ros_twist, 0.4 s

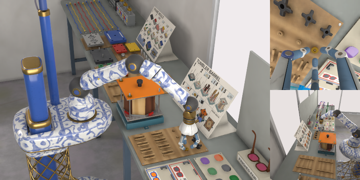R 525 -340 38, 0 0 -100, -5 -100 0, 34, tips 0 -25 146, 21 13 146, -22 13 146. Base. Camera -224 -1748 1349, 27 80 -53, 95 -32 0

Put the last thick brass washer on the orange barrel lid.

twist: {linear: {x: -0.001, y: 0.002, z: -0.022}, angular: {x: -0.01, y: 0.01, z: 0.01}}
gripper: {position: 0.034}
thumb: {thumb_x: 0.000, thumb_y: 0.000, thumb_z: 0.000}
index: {index_x: 0.000, index_y: 0.000, index_z: 0.000}
middle: {middle_x: 0.000, middle_y: 0.000, middle_z: 0.000}
cmd_vel: {linear: {x: 0.000, y: 0.000}, angular: {z: 0.000}}
